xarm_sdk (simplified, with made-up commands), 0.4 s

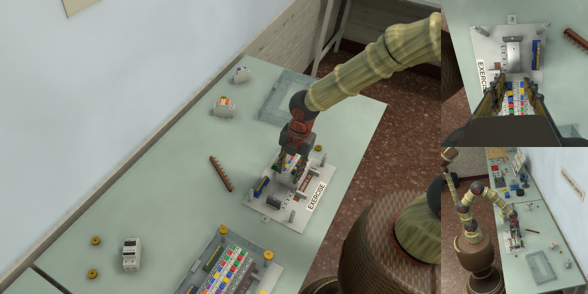R 425 -110 78, 0 -1 -100, 98 -20 0, 43. Base. Camera 390 632 975, 23 -63 -74, -94 -34 0
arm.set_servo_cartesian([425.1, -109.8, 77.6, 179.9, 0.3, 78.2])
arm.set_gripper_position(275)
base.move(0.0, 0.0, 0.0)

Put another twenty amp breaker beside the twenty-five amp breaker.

arm.set_servo_cartesian([424.9, -109.4, 79.3, 179.5, 0.3, 78.2])
arm.set_gripper_position(373)
base.move(-0.2, -0.1, 0.0)
